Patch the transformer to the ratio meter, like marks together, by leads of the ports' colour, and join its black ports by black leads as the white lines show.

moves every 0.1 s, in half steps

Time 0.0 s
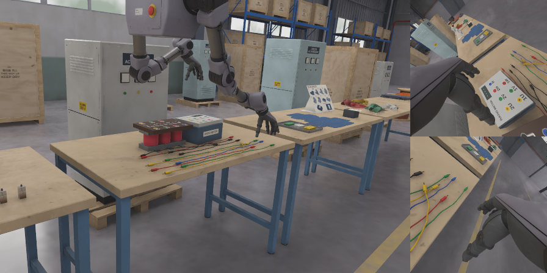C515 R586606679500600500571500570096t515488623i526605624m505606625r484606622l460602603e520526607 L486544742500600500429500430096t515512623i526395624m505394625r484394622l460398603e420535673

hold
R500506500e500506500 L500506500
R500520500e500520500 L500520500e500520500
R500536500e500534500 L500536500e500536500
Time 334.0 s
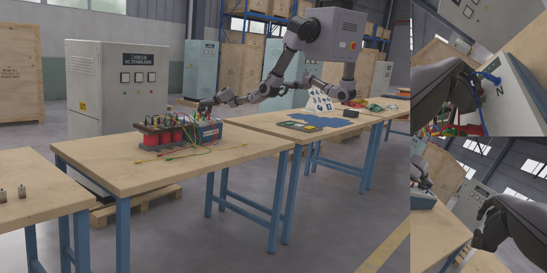C515 R628569830440580510423440521010t515529608i522564610m505543575r489540566l473538559e720553755 L499605763465592484586524455000t511463608i520458605m505453561r488457556l472460551e591548702

hold
Lt508480489i500509492
R499500501
Li499509492
hold
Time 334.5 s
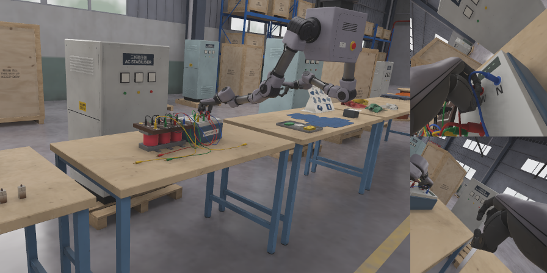C515 R629569830441580510423440521010t515529608i522564610m505543575r489540566l473538559e720553755 L500605763465592483586524455000t510460608i520458605m505454563r488457556l472460551e591548701

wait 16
Lt508482490i500508493m500501500
Lt506491495i500498499m500500502r500501503l500501503
Lt505504499i501485503m500502505r500502508l500501504
Lt504510500i502479504m500502507r500501507l501503506
L497504500t504511501m500501507r500501507l501502506
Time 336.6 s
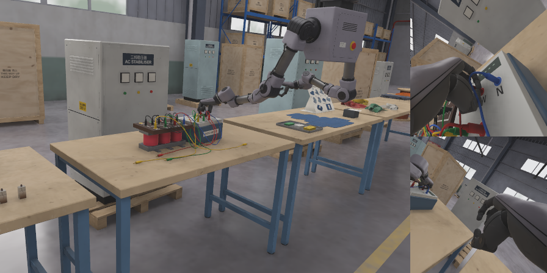C515 R629569830441580510423440521010t515529608i522564610m505543575r489540566l473538559e720553755 L500604763465592484586525455000t513462607i521450607m505455565r489459560l472461554e591548702

Lt502508501m500500506r500501507
Lt501503501m500500506r500501506
Lm500500506
Lm500499507
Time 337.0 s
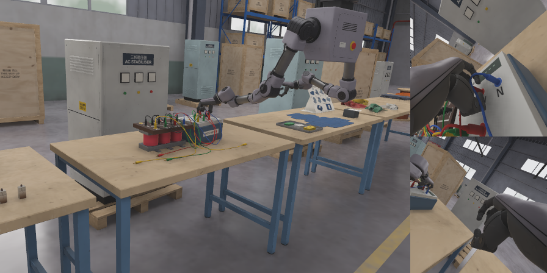C515 R629569830441580510423440521010t515529608i522564610m505543575r489540566l473538559e720553755 L500604763465592484586525455009t515471609i522437609m505458570r489460568l473463559e591548701

Lm500499508
L497504497m500499509
L496494496496500501500m500498510r500499500
L494488497491500503500m500497509r500500499
L492488500490502504500m500497507
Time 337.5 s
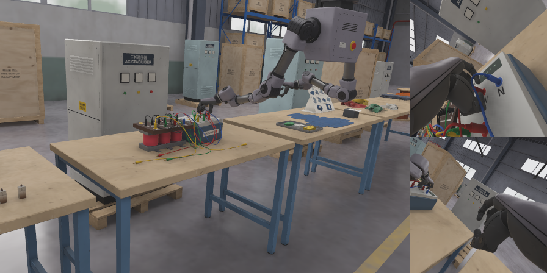C515 R629569830441580510423440521010t515529608i522564610m505543575r489540566l473538559e720553755 L500603763463591481585525454009t515471609i522437609m505457578r489460568l473463559e592548702

L490490501490502507500m500497503r500500499
L493494498493500507500m500498501r500500498
L494498500494500506500m500498499
L496500499m500499497r500500499
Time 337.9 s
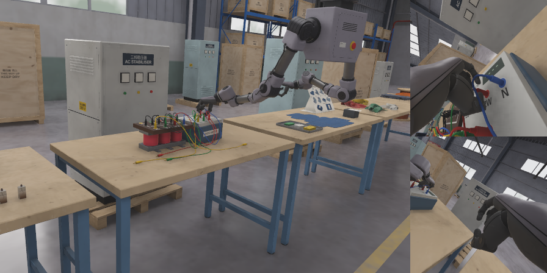C515 R629569830441580510423440521010t515529608i522564610m505543575r489540566l473538559e720553755 L499601763459588477584526452010t515471609i522437609m505455580r489460566l473463559e591548703

Lm500500497
Lm500501497
Lm500501497
Lm500501497
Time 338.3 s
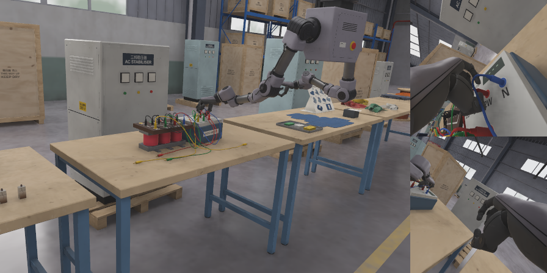C515 R629569830441580510423440521010t515529608i522564610m505543575r489540566l473538559e720553755 L498601763459588476584526452010t515471609i522437609m505455577r489460566l473463559e591548703

L501492504m500501498
L504476510499500501500
L507456518499498501500
L505436520500496503500
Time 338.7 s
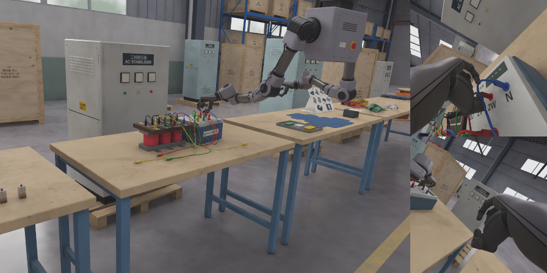C515 R629569830441580510423440521010t515529608i522564610m505543575r489540566l473538559e720553755 L499598764458588476584527452010t515471609i522437609m505456574r489460566l473463559e592548704

L502420523499496504500
L500406520499496504500
L500400514500496503500
L503392509501496501500
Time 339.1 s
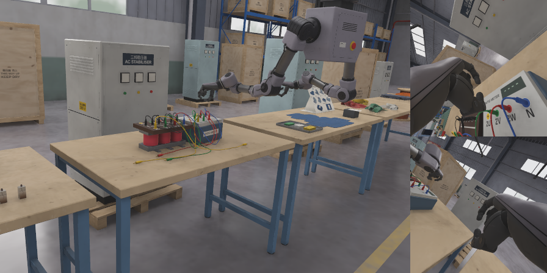C515 R629569830441580510423440521010t515529608i522564610m505543575r489540566l473538559e720553755 L499577769457586475584529455010t515471609i522437609m505456574r489460566l473463559e593546708

L507394499504496499500
L512400483507498496500
L520416461514500492500
L534452437523504483500
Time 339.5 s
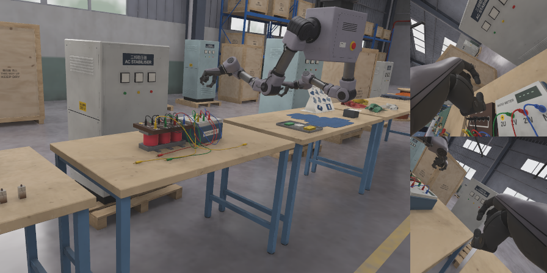C515 R629569830440580510423440521010t515529608i522564610m505543575r489540566l473538559e720553755 L502555765460589480586529458010t515471609i522437609m505456574r489460566l473463559e594547708

L545496426529510478500
L553534429530514476500
L557558441527516476500
L562568454523516475500
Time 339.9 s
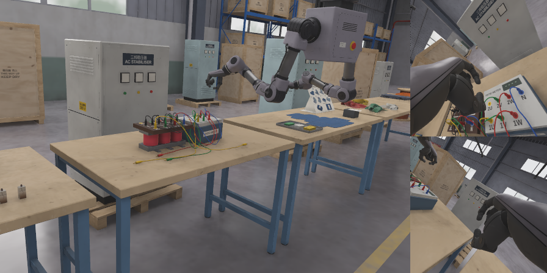C515 R629569830441580509423440521010t515529608i522564610m505543575r489540566l473538559e721553755 L514560752475597503586524455010t515471609i522437609m505456574r489460566l473463559e597553684

L566574459520516475500
L568574464519514473500
L568574467517512472500
L566572470515510472500
